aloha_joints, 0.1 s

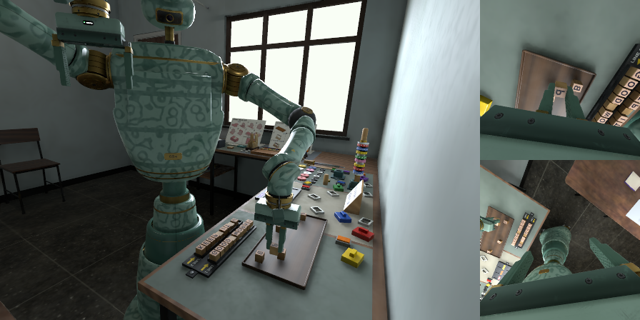R joints 124 39 -95 113 -102 115 -144, 385 -147 469, -1 0 -100, 0 -100 0, 110. L joints 61 41 -85 83 91 -84 30, 473 258 68, -1 1 -100, -63 -78 0, 21. Torso joints 383. Base. Camera 965 6 437, -93 27 -24, 27 96 4
[1.073, 0.717, -1.481, 1.443, 1.584, -1.468, 0.527, 0.19, 2.164, 0.680, -1.658, 1.973, -1.777, 2.002, -2.513, 1.00, 0.383, 0.000, 0.000, 0.000]

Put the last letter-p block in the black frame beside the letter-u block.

[1.074, 0.825, -1.519, 1.707, 1.556, -1.509, 0.681, 0.10, 2.164, 0.680, -1.659, 1.974, -1.777, 2.001, -2.512, 1.00, 0.383, 0.000, 0.000, 0.000]
